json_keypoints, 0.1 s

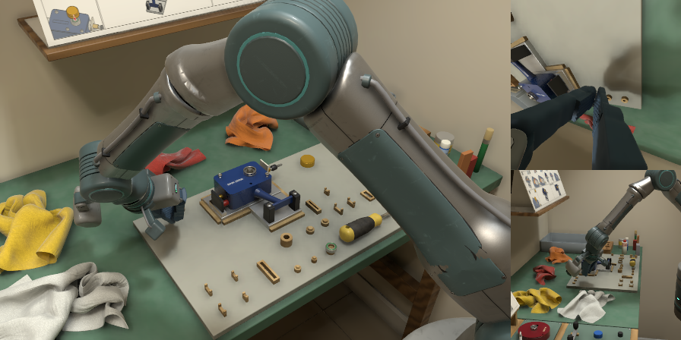R 634 99 63, 22 -53 -82, 64 71 -29, 2. Base. Camera 13 436 695, 59 -53 -60, -66 -75 0
{"arm": {"points": [607.0, 163.2, 161.4, 626.8, 91.4, 66.7, 641.0, 107.3, 60.3]}, "base": [0.0, 0.0, 0.000]}

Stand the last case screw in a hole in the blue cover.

{"arm": {"points": [609.7, 156.5, 162.2, 623.0, 72.6, 76.8, 631.4, 87.4, 65.9]}}
